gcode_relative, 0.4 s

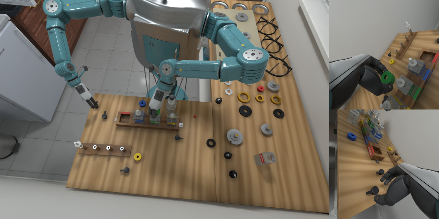R 471 -306 62, 0 0 -100, 60 80 0, 42, tips 15 18 124, 24 75 126, 7 75 125. L 455 94 202, 0 -1 -100, -100 9 0, 31, tips 15 -24 124, 24 -71 125, 6 -69 125. Base. Camera 750 233 893, -40 -14 -90, -33 94 1

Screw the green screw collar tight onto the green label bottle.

T1 G91 G1 X2.1 Y2.7 Z-34.6 A0.0 B0.0 C0.0 S27.0
T1 M100 (thumb) 0.0 9.0 0.0
T1 M100 (index) 0.0 -8.7 0.0
T1 M100 (middle) 0.0 -7.7 0.0
T2 G91 G1 X0.0 Y0.0 Z0.0 A0.0 B0.0 C0.0 S16.4
